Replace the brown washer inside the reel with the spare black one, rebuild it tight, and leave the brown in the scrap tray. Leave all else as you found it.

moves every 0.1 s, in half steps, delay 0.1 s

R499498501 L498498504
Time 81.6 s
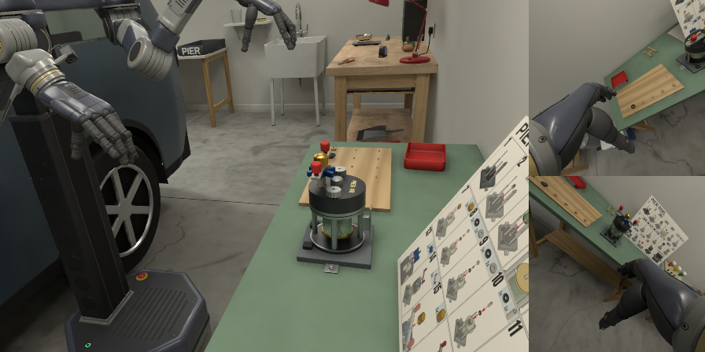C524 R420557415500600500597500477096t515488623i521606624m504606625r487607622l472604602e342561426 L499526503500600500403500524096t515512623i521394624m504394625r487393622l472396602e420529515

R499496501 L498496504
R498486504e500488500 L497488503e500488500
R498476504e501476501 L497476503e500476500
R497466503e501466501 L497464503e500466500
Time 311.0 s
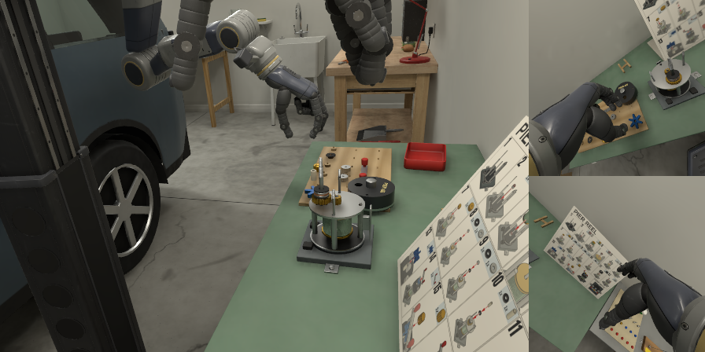C524 R500509314500600500600500492096t515488623i521606624m504606625r487607622l472604602e421513311 L513561439502600500402502520035t515478624i524429625m506428625r490459565l479461559e426532490

L503464402499524501500
L511470401500528500500
L516482405499530499500
L519494410499530499500
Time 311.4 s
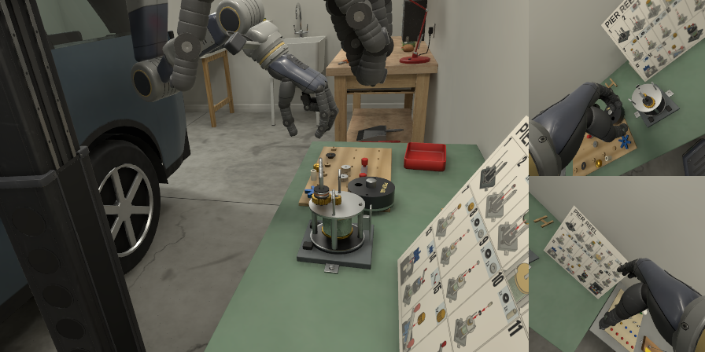C524 R500509314500600500600500492096t515488623i521606624m504606625r487607622l472604602e421513311 L515555420501600500407501536035t515478624i524429625m506428625r490460566l479461559e434536478

L516512429499526499500
L511530452499518499500
L505540479
L500542497499502499500
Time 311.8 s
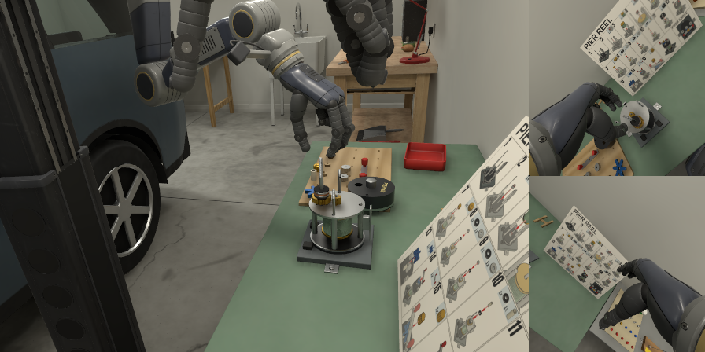C524 R500509314500600500600500492096t515488623i521606624m504606625r487607622l472604602e421513311 L518559406502600499414502551035t515478624i524429625m506428625r490460566l479461559e439536466

L497540503
L497536503
L497532503
L499530501
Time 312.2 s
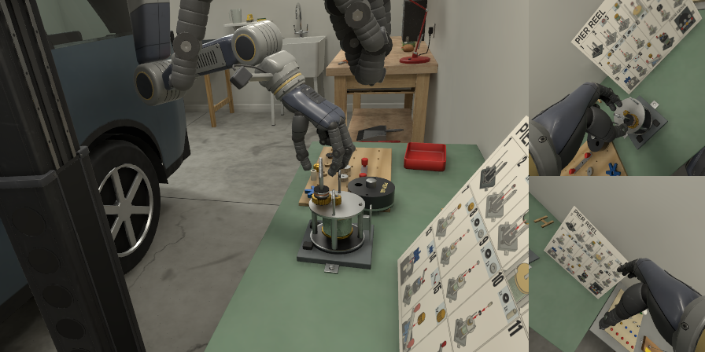C524 R500509314500600500600500492096t515488623i521606624m504606625r487607622l472604602e421513311 L518569406502600499414502551035t515478624i524429625m506428625r490460566l479461559e437536470

L499528501
L498524504
L498520504
L498514504
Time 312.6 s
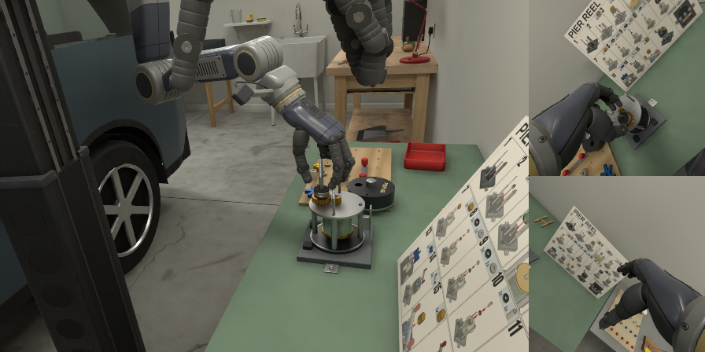C524 R500509314500600500600500492096t515488623i521606624m504606625r487607622l472604602e421513311 L519574406502600499414502551035t515478624i524429625m506428625r490460566l479461559e437536471

hold
L499500501
hold
hold
L499504501
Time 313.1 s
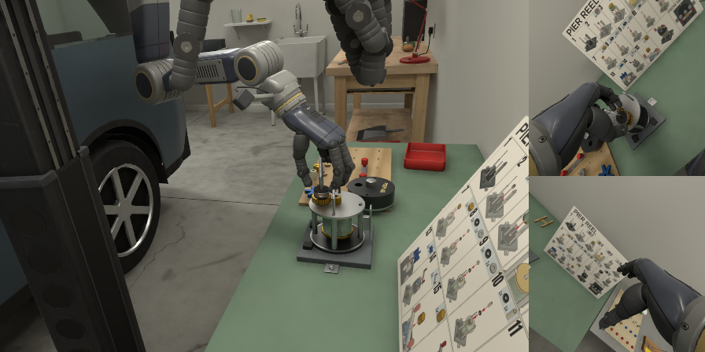C524 R500509314500600500600500492096t515488623i521606624m504606625r487607622l472604602e421513311 L519575406502600499414502551035t515478624i524429625m506428625r490460566l479461559e437536471

L499508501
L498508504
L498508504
hold
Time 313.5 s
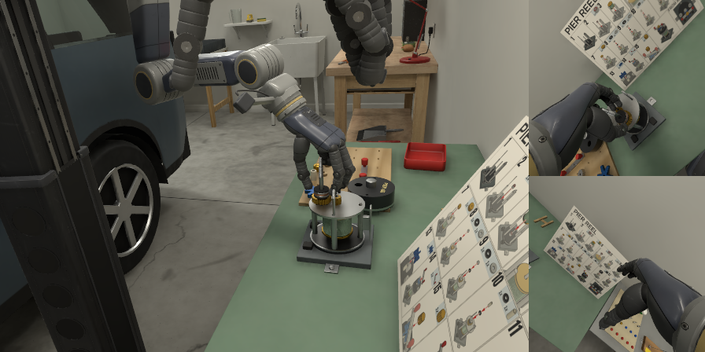C524 R500509314500600500600500492096t515488623i521606624m504606625r487607622l472604602e421513311 L519577406502600499414502551035t515478624i524429625m506428625r490460566l479461559e437536471

hold
hold
Lt500495500i500504500m500504500
hold
Lt500495500i500504500m500504500
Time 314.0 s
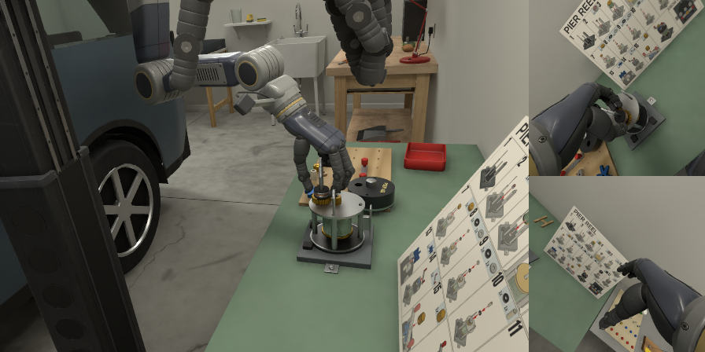C524 R500509314500600500600500492096t515488623i521606624m504606625r487607622l472604602e421513311 L519577406502600499414502551031t515476624i524430625m506430625r490460566l479461559e437536471

Lt500495500i500504500m500504500
Li500504500m500504500
Lt500501500i500504500m500504500
Lt500501500i500505500m501500500
